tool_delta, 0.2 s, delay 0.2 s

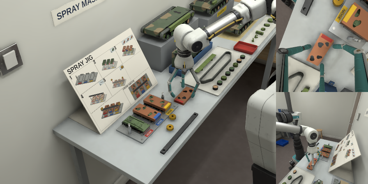R 158 921 1175, 0 100 0, -81 0 59, 83, tips 0 -48 199, 41 24 199, -41 24 199. Base. Camera 1745, -3 61 79, 100 5 0

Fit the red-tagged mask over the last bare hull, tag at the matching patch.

R500500511500500500476t500513499i486492499m514492499 B500500500
